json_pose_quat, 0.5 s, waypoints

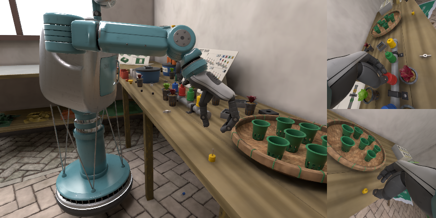R 653 -489 871, -1 0 -100, 93 -38 0, 31, tips 15 24 124, 24 70 125, 7 70 125. L 541 2 872, -8 -2 -100, -90 44 6, 7, tips 16 -37 123, 23 -57 124, 6 -61 125. Base. Camera 585 -961 1078, -14 93 -34, 99 15 1
{"right": {"position": [0.653, -0.489, 0.871], "rotation": [0.000, -0.830, -0.557, 0.003], "gripper": 0.031, "thumb": [0.015, 0.024, 0.124], "index": [0.024, 0.070, 0.125], "middle": [0.007, 0.070, 0.125]}, "left": {"position": [0.541, 0.002, 0.872], "rotation": [0.038, 0.531, -0.846, -0.013], "gripper": 0.007, "thumb": [0.016, -0.037, 0.123], "index": [0.023, -0.057, 0.124], "middle": [0.006, -0.061, 0.125]}, "base": [0.000, 0.000, 0.000]}

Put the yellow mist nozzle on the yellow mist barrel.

{"right": {"position": [0.653, -0.489, 0.844], "rotation": [0.000, -0.830, -0.557, 0.002], "thumb": [0.015, 0.023, 0.124], "middle": [0.006, 0.070, 0.125]}, "left": {"position": [0.544, 0.009, 0.897], "rotation": [0.017, 0.534, -0.846, -0.009], "gripper": 0.029, "thumb": [0.015, -0.025, 0.124], "index": [0.024, -0.069, 0.125], "middle": [0.006, -0.068, 0.125]}}
